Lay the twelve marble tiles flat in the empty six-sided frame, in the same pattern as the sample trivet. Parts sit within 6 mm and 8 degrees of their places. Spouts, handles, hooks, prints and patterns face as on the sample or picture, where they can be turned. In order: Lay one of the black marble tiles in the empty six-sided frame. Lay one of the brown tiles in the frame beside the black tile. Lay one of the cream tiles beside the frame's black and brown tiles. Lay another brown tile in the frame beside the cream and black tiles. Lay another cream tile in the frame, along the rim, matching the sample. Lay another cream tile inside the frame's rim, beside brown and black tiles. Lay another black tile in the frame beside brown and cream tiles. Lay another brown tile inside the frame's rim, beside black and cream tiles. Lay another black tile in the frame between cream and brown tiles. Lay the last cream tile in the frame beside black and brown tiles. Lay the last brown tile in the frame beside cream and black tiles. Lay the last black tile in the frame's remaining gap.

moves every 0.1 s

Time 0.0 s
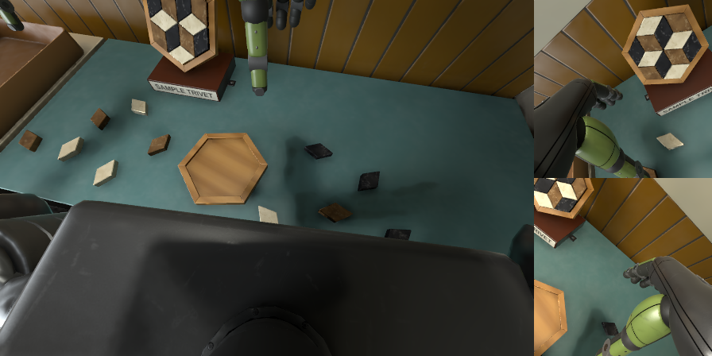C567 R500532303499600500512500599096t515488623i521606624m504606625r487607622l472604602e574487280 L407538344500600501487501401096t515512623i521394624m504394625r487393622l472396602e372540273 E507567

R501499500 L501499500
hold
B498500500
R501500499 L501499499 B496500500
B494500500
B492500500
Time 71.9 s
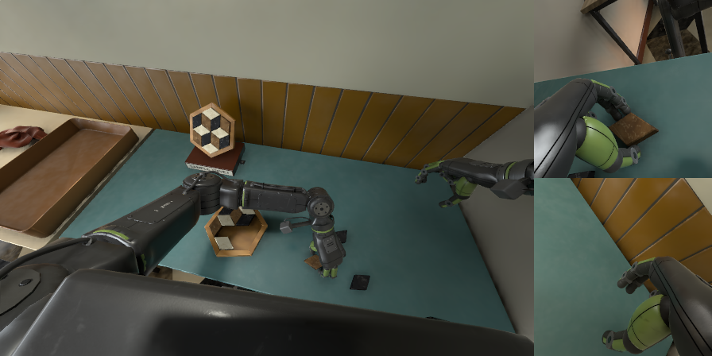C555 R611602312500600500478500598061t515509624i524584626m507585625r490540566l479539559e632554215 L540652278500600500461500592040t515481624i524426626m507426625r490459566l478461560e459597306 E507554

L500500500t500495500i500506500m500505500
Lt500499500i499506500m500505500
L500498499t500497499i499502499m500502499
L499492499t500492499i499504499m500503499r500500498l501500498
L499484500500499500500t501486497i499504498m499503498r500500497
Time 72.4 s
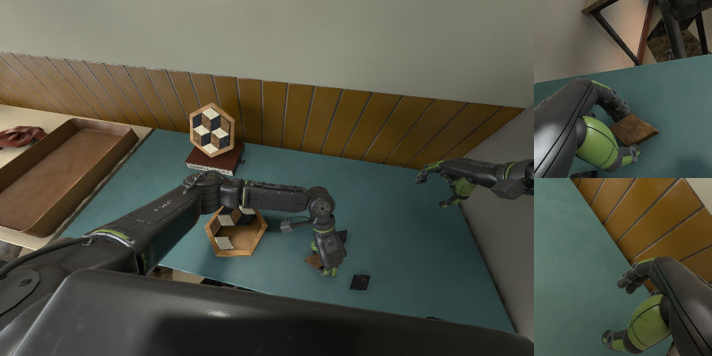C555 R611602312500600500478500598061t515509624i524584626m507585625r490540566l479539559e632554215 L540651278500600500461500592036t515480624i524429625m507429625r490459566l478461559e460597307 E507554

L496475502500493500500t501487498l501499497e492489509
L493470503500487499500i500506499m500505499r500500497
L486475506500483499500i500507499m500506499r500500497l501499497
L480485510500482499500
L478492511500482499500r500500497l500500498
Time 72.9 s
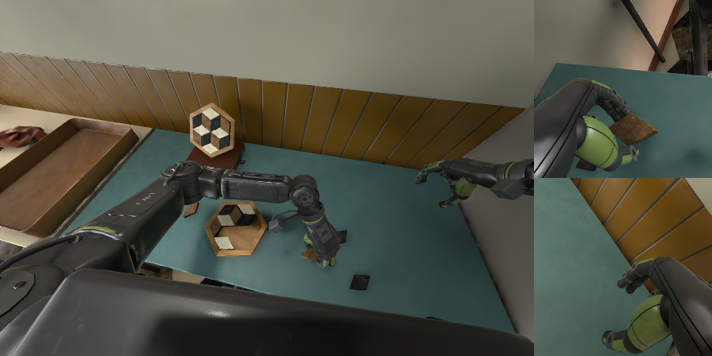C555 R611602312500600500478500598061t515509624i524584626m507585625r490540566l479539559e632554215 L534640282501600500438501578034t515479624i524429625m506429625r490460561l479460555e448593311 E507554

L478496511499482499500l500500498
L479497510499482499500
L480498510500482499500r500499497l500499498
L481499509500482499500
L482499509500482499500
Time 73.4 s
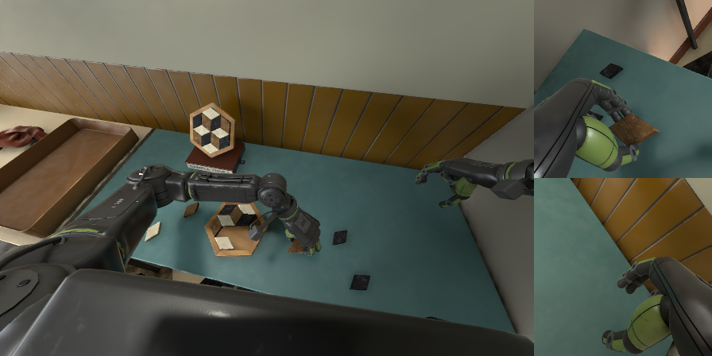C555 R611602312500600500478500598061t515509624i524584626m507585625r490540566l479539559e632554215 L524639288503600500415503553034t515479624i524429625m506429625r490459557l478459552e429593308 E507554

L482499509500482499500r500499499l500499499
L482499509500482499500
L482499509500482499500
L482499509500482499500r500499499l500500499
L482499509500482499500
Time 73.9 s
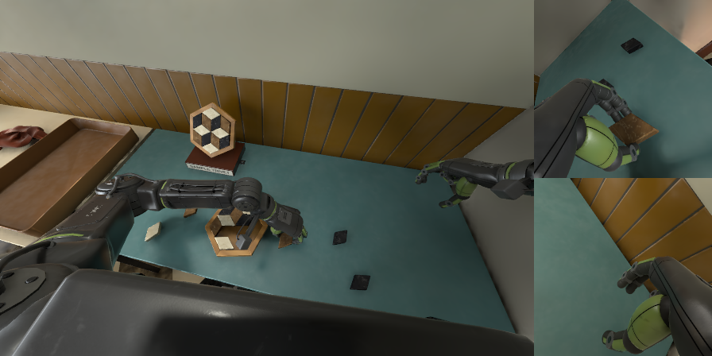C555 R611602312500600500478500598061t515509624i524584626m507585625r490540566l479539559e632554215 L516639293505600501403505524034t515479624i524429625m506429625r490458557l478458551e415594302 E507554

L481499509500482499500
L481499509500482499500
L481500509500482499500
L481499509500482499500
L480499510500482499500
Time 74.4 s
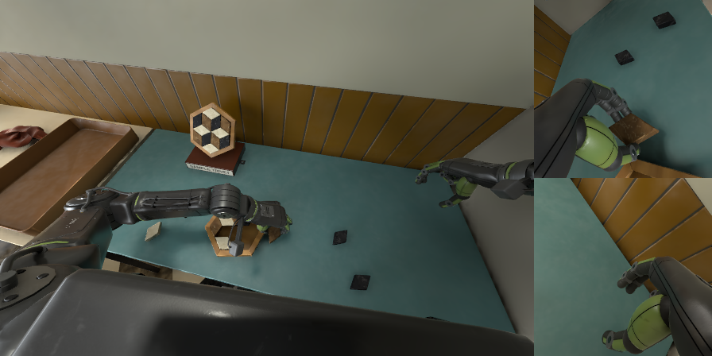C555 R611602312500600500478500598061t515509624i524584626m507585625r490540566l479539559e632554215 L505639299507600503401507487034t515479624i524429625m506429625r490457556l478458551e403596293 E507554

L479499511500482499500e481497485
L478500511500482500500
L476502512500483500500
L475504513500483499500
L478508511500485499500
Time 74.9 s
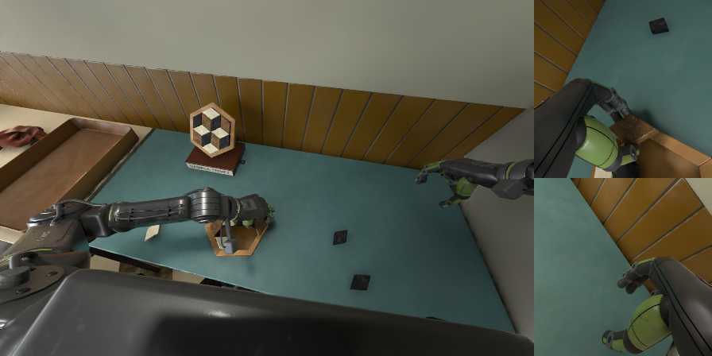C555 R611602312500600500478500598061t515509624i524584626m507585625r490540566l479539559e632554215 L494640306507600504409508458034t515479624i524429625m506429625r490457556l478458551e392594284 E507554

L484510508500489499500
L491507504
hold
L499500499
hold
hold
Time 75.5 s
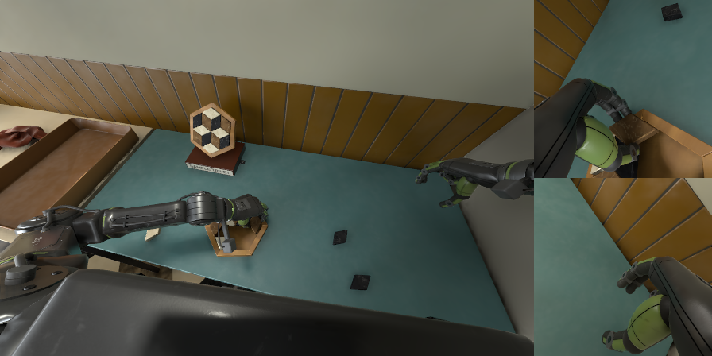C555 R611602312500600500478500598061t515509624i524584626m507585625r490540566l479539559e632554215 L490643308508600505414509450034t515479624i524429625m506429625r490457556l478458551e390594280 E507554

L498502499500499499500
L497505499499499497500
L498508500
L499510500
L500510499
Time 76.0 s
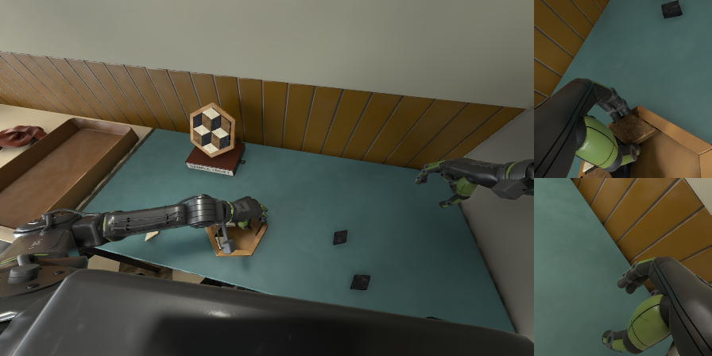C555 R611602312500600500478500598061t515509624i524584626m507585625r490540566l479539559e632554215 L490647308510599504415511449034t515479624i524429625m506429625r490457556l478458551e389595278 E507554

L499507499
L499504499
L500501499
hold
L500500500t500491498i499504499m500504499
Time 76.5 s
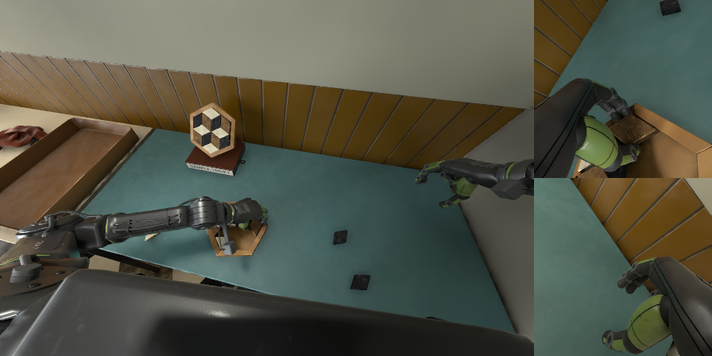C555 R611602312500600500478500598061t515509624i524584626m507585625r490540566l479539559e632554215 L490649308510599504415511449034t515479624i524430625m506430625r490457556l478458551e389596278 E507554

Lt500497500i500501500m500501500
L501500501t500501500i500499500m500499500
Lt500503500i500496500m500496500
L500498500t500503500i500495500m500494500
L500492500
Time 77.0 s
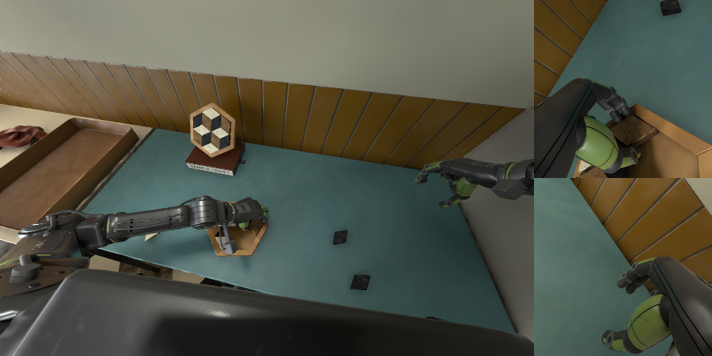C555 R611602312500600500478500598061t515509624i524584626m507585625r490540566l479539559e632554215 L490649308510599504415511449042t515483625i524426625m506426625r490457556l478458551e390596278 E507554

L502484500500501500500t500501500i500497500r500501502l500501501
L514478498500505500500r500501504l501501503
L528476496500509501500m500499500l501502506
L541483495500513502500r500501506l500500504
L550492494500516502500l500501502
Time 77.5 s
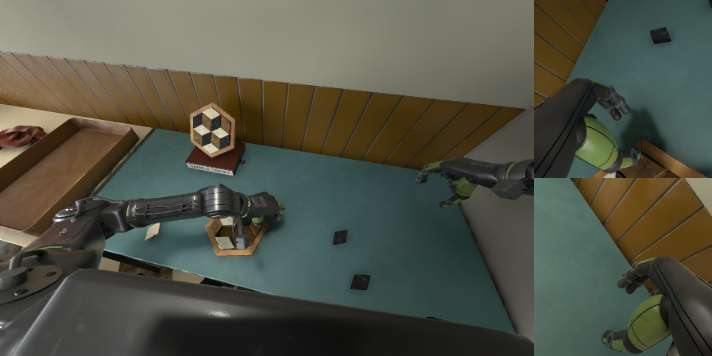C555 R611602312500600500478500598061t515509624i524584626m507585625r490540566l479539559e633554215 L505639307509600503408509463044t515483624i524424625m506424625r490459562l478460556e399598288 E507554

L552497493500517502500r500501505l500500502
L550498494501518502500r500501503e550502531
L547499494501518502500t500499500r500500502e549497529
L546499494500518502500r500500501l500500502
L546499493500519502500
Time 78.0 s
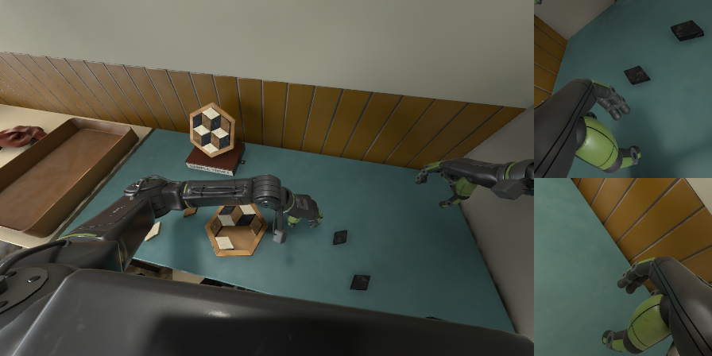C555 R611602312500600500478500598061t515509624i524584626m507585625r490540566l479539559e632554215 L529639304505600501400505492044t515483624i524424625m506424625r490460566l478460558e426599304 E507554

L547498494500519501500
L549499494500518501500l501500501
L550500493500517501500l501501501
L548506493500516501500
L543512494500514501500e552486499
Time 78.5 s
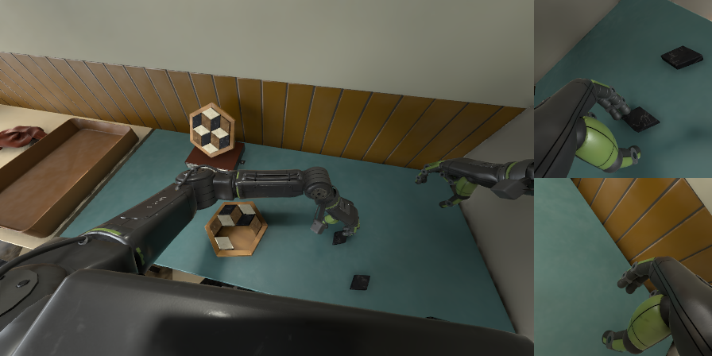C555 R611602312500600500478500598061t515509624i524584626m507585625r490540566l479539559e632554215 L555640300501600499403501526044t515483625i524424625m506424625r490460566l479461560e456595309 E507554

L529517496501509501500e537489498
L514517499501505500500
L503511499
hold
hold
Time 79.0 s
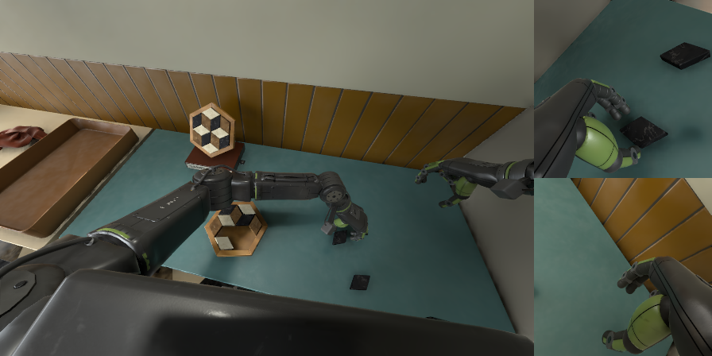C555 R611602312500600500478500598061t515509624i524584626m507585625r490540566l479539559e632554215 L564647299500600500406500535044t515483625i524424625m506424625r490460566l479461560e467593307 E507554

hold
L497504497500501500500
L496508496
L496511497
L497511499
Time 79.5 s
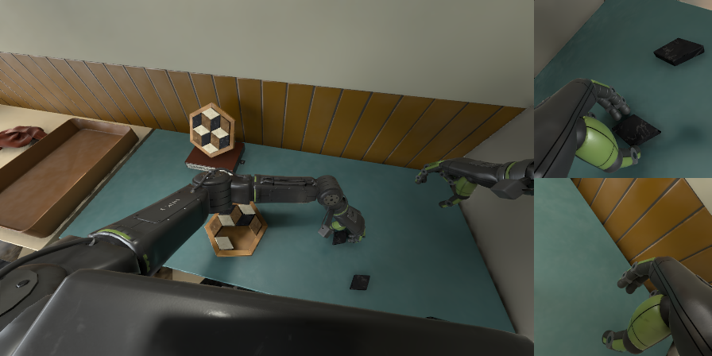C555 R611602312500600500478500598061t515509624i524584626m507585625r490540566l479539559e632554215 L563651298500600500407500536044t515483625i524424625m506424625r490460566l479461560e466594306 E507554

L499508499
Lt500495500i500506500m500505500
Li500510500m500510500
L499499501t500495500i500505500m500506500
Lt501500500i500499500m500501500
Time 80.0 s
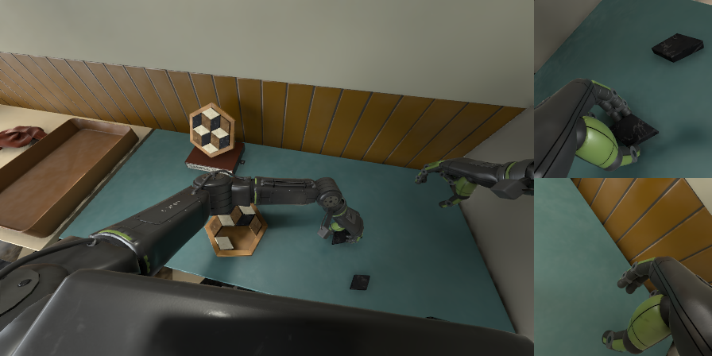C555 R611602312500600500478500598061t515509624i524584626m507585625r490540566l479539559e632554215 L563653299500600500407500536036t515481625i524429626m506429625r490460566l479461560e466596305 E507554

L499498500t501494499i499500500
L499492499t501490498i499504499m500502499r500500498l500499498
L498484499t500487498i499507499m500505499r500500497l501500497
L493473500501501501500t500489498
L484466500t500489498i500507499m500506499r500500497l501500497
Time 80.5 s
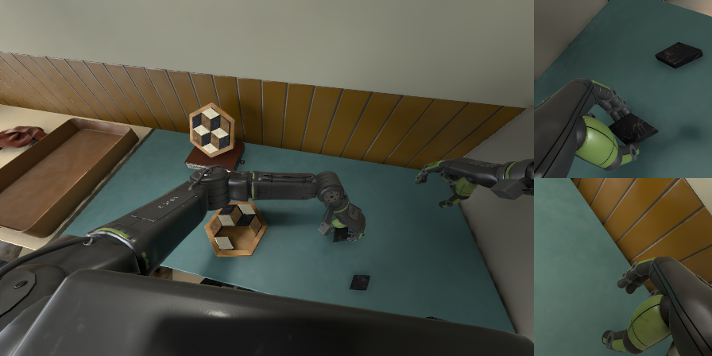C555 R611602312500600500478500598061t515509624i524584626m507585625r490540566l479539559e632554215 L561644299499600501407499537034t515478624i523429626m506428625r490460563l479461557e465593308 E507554

L469473500501501502500m500506498r500500497
L454485500502502503500l500500498e463490513
L447494500502502504500r500500497l500500498e458492510
L447497501501502504500e457493506
L447499500501502504500t501488498r500500497l500499498
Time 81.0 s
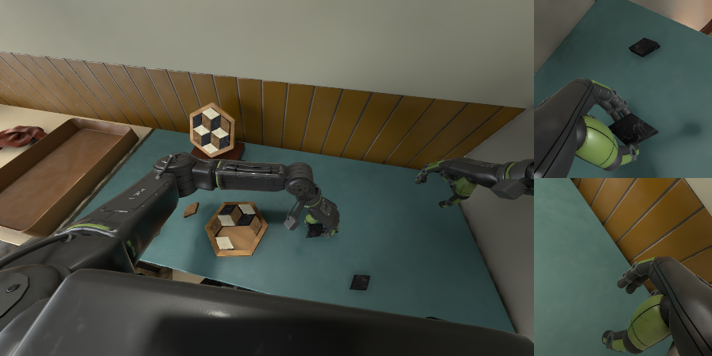C555 R611602312500600500478500598061t515509624i524584626m507585625r490540566l479539559e632554215 L536639300494600504408493539034t515478624i524429626m507429625r491460559l479461554e445588313 E507554

L447500500502503504500
L447500500502503505500
L447499500502502505500r499499499l500499499
L447499500502502505500
L447500501502503505500
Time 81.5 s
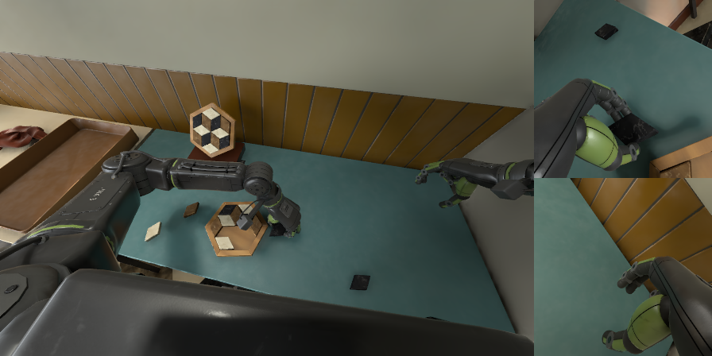C555 R611602312500600500478500598061t515509624i524584626m507585625r490540566l479539559e632554215 L510639300487599508411484542034t515478624i524429626m507429625r490459557l479459552e421584311 E507554

L448499501502503504500r500499499l500499499
L448499500502502504500
L447499500502502504500e459483482
L447500500502502504500r500498499
L450502500501502504500
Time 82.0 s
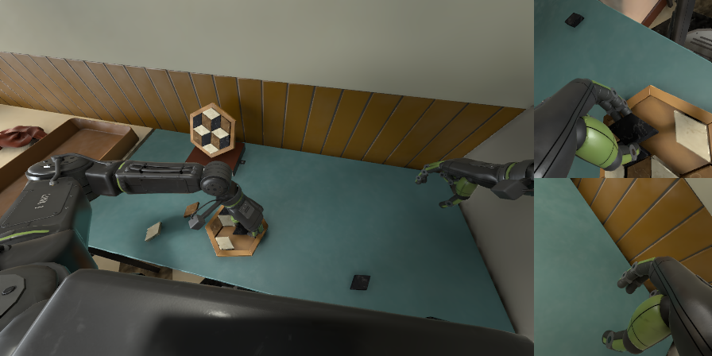C555 R611602312500600500478500598061t515509624i524584626m507585625r490540566l479539559e632554215 L479639301480597514414476546034t515478624i524429626m507429625r490458556l478458551e398576301 E507554

L454504501501501503500
L466507501501501502500
L478510500
L490507499500500501500
L497502499
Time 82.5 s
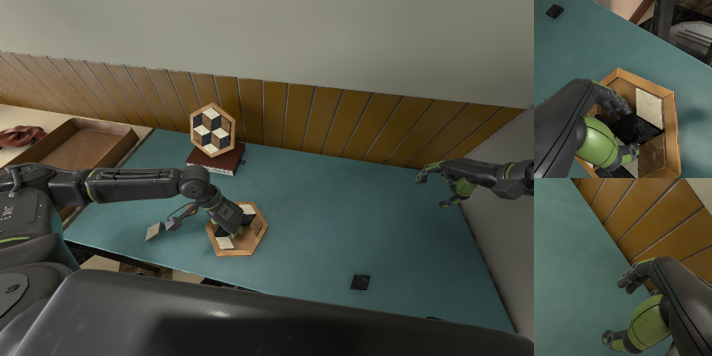C555 R611602312500600500478500598061t515509624i524584626m507585625r490540566l479539559e633554215 L466643302477596515416473546034t515478624i524429626m507429625r490457556l478458551e387573292 E507554

hold
hold
L500502501497499501500
L501505502495498502500
L501507501496498501500
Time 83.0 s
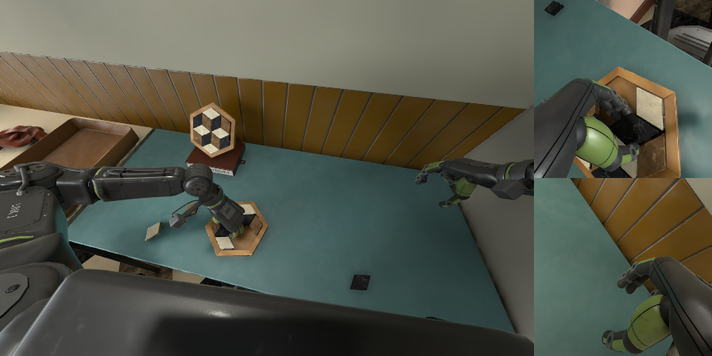C555 R611602312500600500478500598061t515509624i524584626m507585625r490540566l479539559e632554215 L467645302475596510415474546034t515478624i524429626m507429625r490457556l478458551e389574294 E507554

L500509500
L499508499
L499506499
L499504499
hold
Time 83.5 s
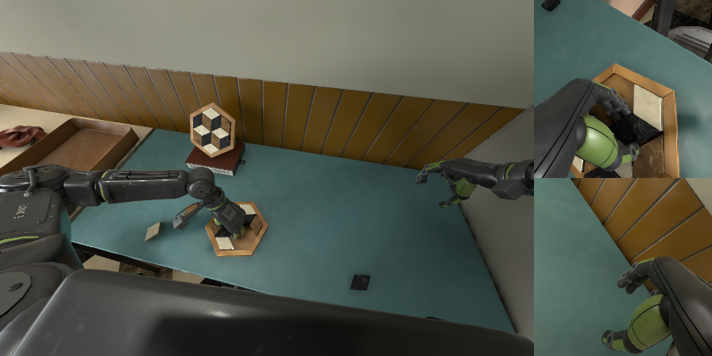C555 R611602312500600500478500598061t515509624i524584626m507585625r490540566l479539559e632554215 L467648302475597509415474546034t515479624i524429626m507429625r490457556l478458551e390576294 E507554

L499500500
L498500500t502491498i499505499m499504499
L497499500t500497500i500502500m500501500
L496499501t500501500i500499500m500499500
Lt500503500i500497500m500497500
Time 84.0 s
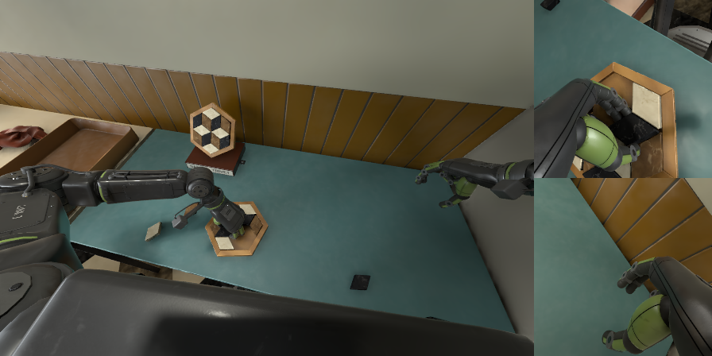C555 R611602312500600500478500598061t515509624i524584626m507585625r490540566l479539559e632554215 L466648303475596509415474546037t515480625i524428626m507428625r490457556l478458551e389576293 E507554

L498497500t500504500i500495500m500495500
L499491499t500504500
L497485499i500497500m500498500r500501502l500501501
L484480500500497498500t500501500r500503503l500500503
L469479500500493497500r500502506l500501503
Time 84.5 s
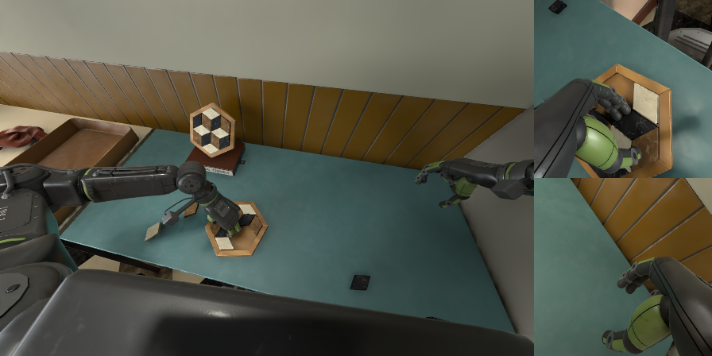C555 R611603312500600500478500598061t515509624i524584626m507585625r490540566l479539559e632554215 L461642303477597508413475543045t515484625i524423626m506424625r490459558l478459553e386572291 E507554

L456485500500489496500t500499500r500501504l501502506
L448493500500487495500r500500503
L446497500500485494500i500501500r500500502
L446499501500484493500r500500502l500500502
L446499501500484493500r500500502l500500502
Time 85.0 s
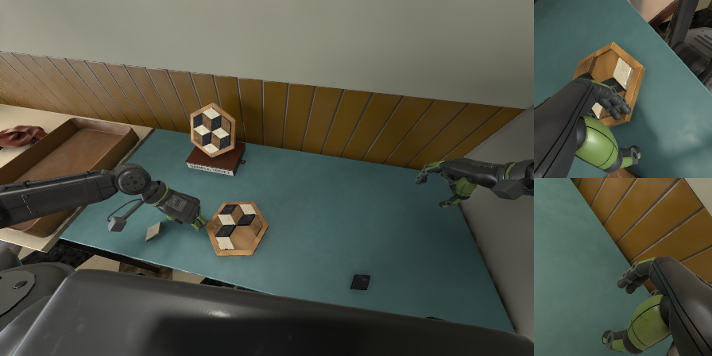C555 R611602312500600500478500598061t515509624i524584626m507585625r490540566l479539559e633554215 L435639304486599503403486518044t515483625i524424626m506424625r490459563l479461558e370559265 E507554

L446499501500484493500r500500502
L446500501499484494500r500500502
L446501501499484494500r500500502
L451507501500486495500
L457514500500489496500e499498491
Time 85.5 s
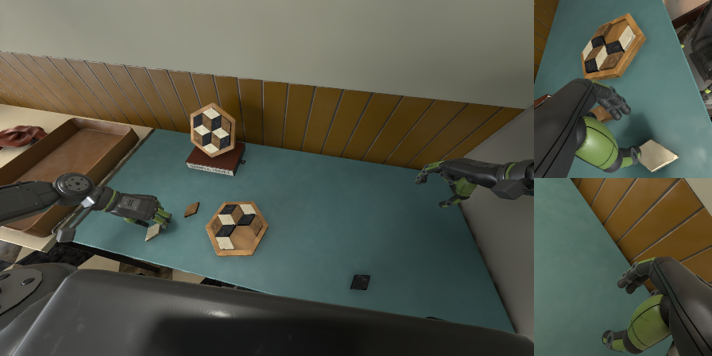C555 R611602312500600500478500598061t515509624i524584626m507585625r490540566l479539559e633554215 L407641305497600500401497490044t515483625i524424626m506424625r490460566l479461560e367548249 E507554

L471518500500493497500e499505499
L485517500500496498500
L494510500
hold
L501500499
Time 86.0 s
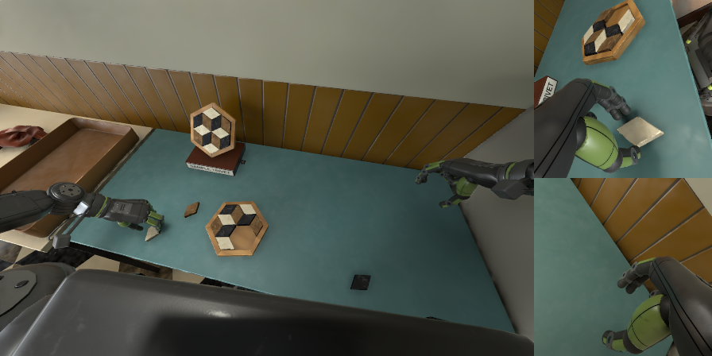C555 R612602312500600500478500598061t515509624i524584626m507585625r490540566l479539559e633554215 L401647305500600500401500485044t515483625i524424626m506424625r490460566l479461560e367550249 E507554

hold
hold
L501504500
L502509501
L501512501
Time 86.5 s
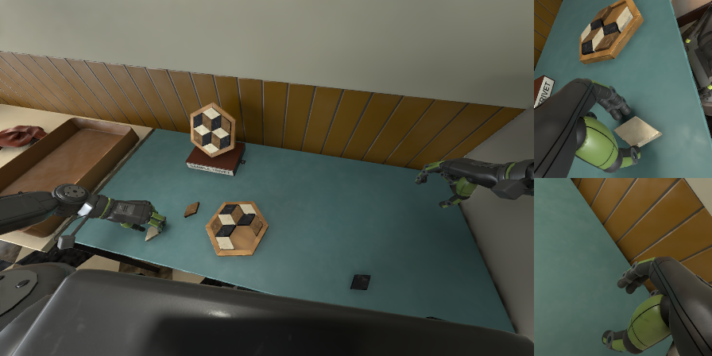C555 R611602312500600500478500598061t515509624i524584626m507585625r490540566l479539559e633554215 L401649305500600500401500485044t515483625i524424626m506424625r490460566l479461560e367551251 E507554

L500512500
L500508499
L500503499t500494500i500506500m500505500
L500500500
L500499501i500507500m500505500
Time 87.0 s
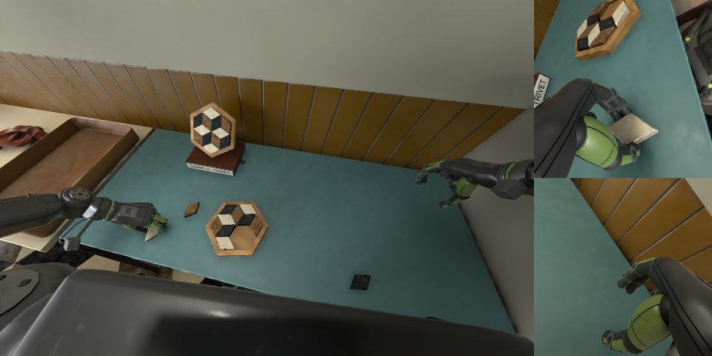C555 R611602312500600500478500598061t515509624i524584626m507585625r490540566l479539559e633554215 L401653305500600500401500485037t515479625i524428626m506427625r490460566l479461560e367552253 E507554

Lt500500499i500502500m500505500
L500498501t501495499i499504499m500501499
L500492500t501490498i499505499m500502499r500500498l500500498
L501483500500502500500t501485497i499506498m500503498r500500497l501500497
L507472499501507501500t501487498
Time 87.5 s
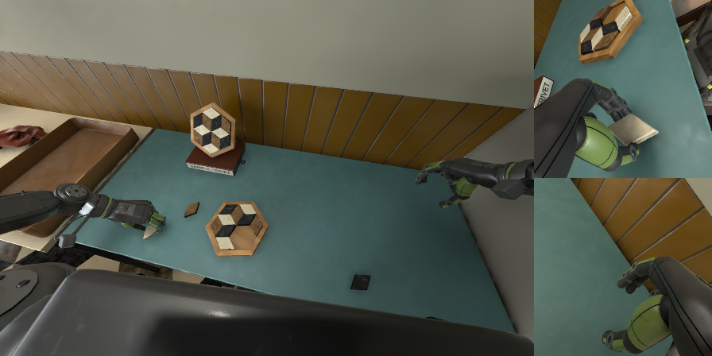C555 R612602312500600500478500598061t515509624i524584626m507585625r490540566l479539559e633554215 L402650305500600500401500486035t515479624i524429626m507428625r490460564l479461558e367551251 E507554

L514467499502512502500i499507499m500505499r500500497l501499497
L525474498502516502500i499507499r500500497
L533486498502518502500l500500498
L536494498502519502500r500500497l500500498
L534497498502518502500
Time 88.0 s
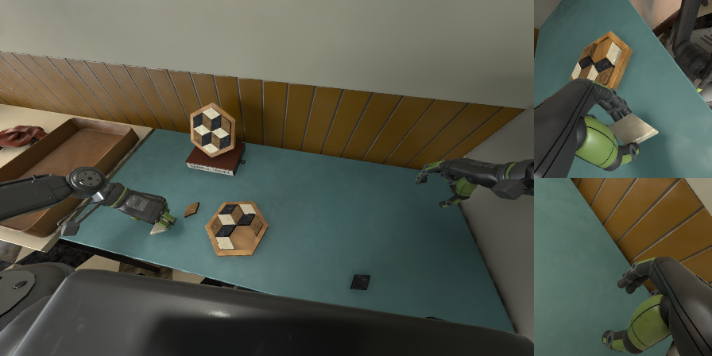C555 R611602312500600500478500598061t515509624i524584626m507585625r490540566l479539559e633554215 L415639304496600505401496515034t515478624i524429626m507428625r490460560l479460555e367551252 E507554

L532499498502518502500r500499497l500499498
L530499498502519502500
L529499498502519502500
L529499498502518502500r499499498l500499498
L528499498502518502500
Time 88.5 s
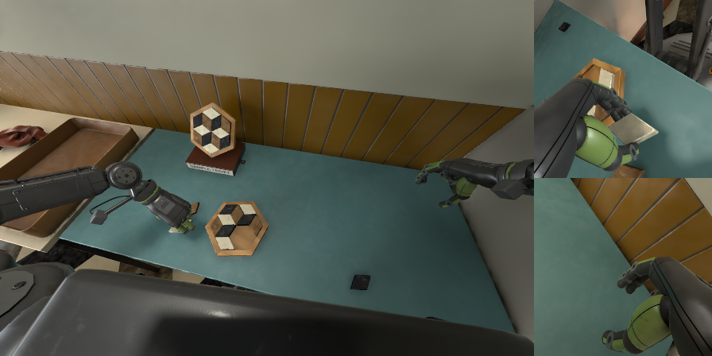C555 R611602312500600500478500598061t515509624i524584626m507585625r490540566l479539559e633554215 L433639303494599511414490551034t515478624i524429626m507428625r490458557l478459552e369557263 E507554

L527499498502518502500
L527499497502518502500e511512527
L527499497502518502500e514510530
L527499498502518503500
L527499498503518503500
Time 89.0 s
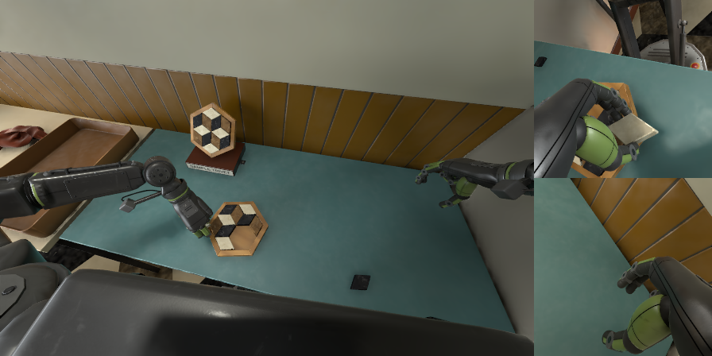C555 R611602312500600500478500598061t515509624i524584626m507585625r490540566l479539559e633554215 L448639303494598517437483576034t515478624i524429626m507428625r490458556l478458551e376564278 E507554

L528499497503518502500
L528499497502519502500
L529499497502519502500
L530499497502518502500
L531499497502518502500
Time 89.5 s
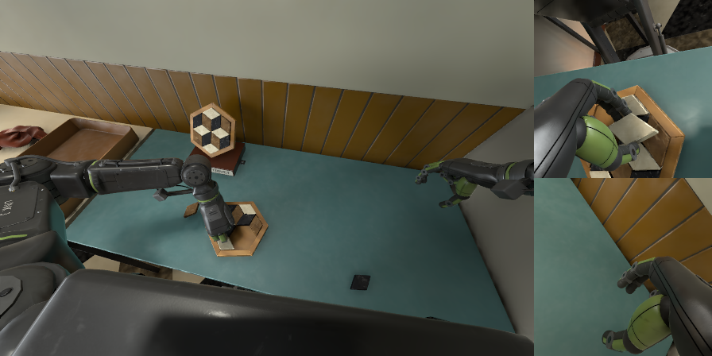C555 R611602312500600500478500598061t515509624i524584626m507585625r490540566l479539559e632554215 L464639302497597523468477592034t515478624i524429626m507428625r490458556l478458551e389571295 E507554

L533500497502518502500
L536501497502518502500e543508532
L538503497502517502500e546507530
L531506498502513502500
L520509498501508501500
